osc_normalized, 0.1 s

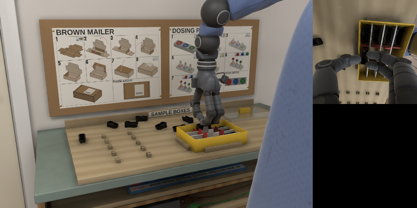R 637 -101 65, 0 1 -100, -100 7 0, 14, tips 0 -22 159, 15 15 161, -15 15 161. Base. Camera -125 426 364, 88 -41 -25, -42 -91 -1

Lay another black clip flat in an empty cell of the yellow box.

[0.010, 0.013, 0.034, 0.000, 0.000, 0.000, 0.68, 0.000, -0.016, -0.001, 0.000, 0.037, 0.000, 0.000, 0.025, -0.001, 0.000, 0.000, 0.000]
